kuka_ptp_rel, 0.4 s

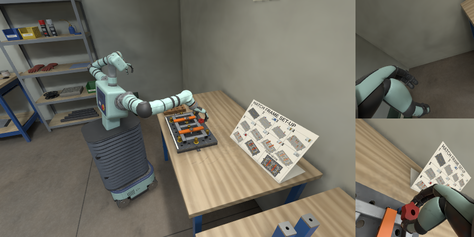R joints 124 121 -115 105 -131 74 -143, 448 -584 108, 0 -1 -100, 72 -69 0, 34, tips 13 15 104, 18 62 105, 3 62 105. L joints 123 125 -74 136 129 -108 92, 363 382 237, -1 -1 -100, -94 -34 1, 45, tips 12 -10 105, 18 -68 105, 4 -68 105. Torso joints 163. Base. Camera -229 -1302 762, 47 70 -54, 81 -59 -5

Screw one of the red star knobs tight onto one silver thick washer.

R: PTP_REL {A1 0.10, A2 0.52, A3 0.50, A4 0.74, A5 -0.51, A6 0.73, A7 -0.13}
R: GRIP(19.7)
L: PTP_REL {A1 0.18, A2 0.75, A3 -0.04, A4 0.12, A5 0.13, A6 0.15, A7 -0.59}
L: GRIP(45.2)
SET_base({forward -8.3, left 10.4, turn_left -1.43})
